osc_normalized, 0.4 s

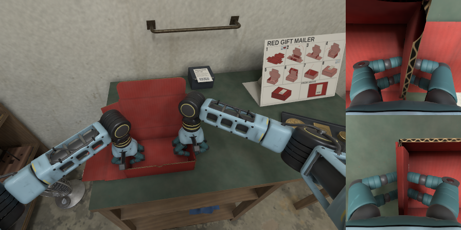R 435 -119 18, -20 0 -98, 1 100 0, 8, tips 19 -12 106, 19 12 104, -19 13 105, -19 -12 102. L 454 108 -8, 0 -1 -100, 1 100 -1, 0, tips 19 5 106, 19 -7 106, -19 -5 106, -19 8 106. Base. Camera 127 -11 592, 66 -9 -74, -14 -99 0

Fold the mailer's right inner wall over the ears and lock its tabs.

[-0.013, 0.006, -0.038, 0.000, 0.000, 0.000, 1.00, 0.000, -0.024, 0.031, 0.000, 0.057, 0.040, 0.000, 0.052, 0.041, 0.000, -0.044, 0.022, 0.000, 0.000, 0.000, 0.000, 0.000, 0.000, 1.00, 0.000, 0.000, 0.000, 0.000, 0.000, 0.000, 0.000, 0.000, 0.000, 0.000, 0.000, 0.000, 0.000, 0.000, 0.000]
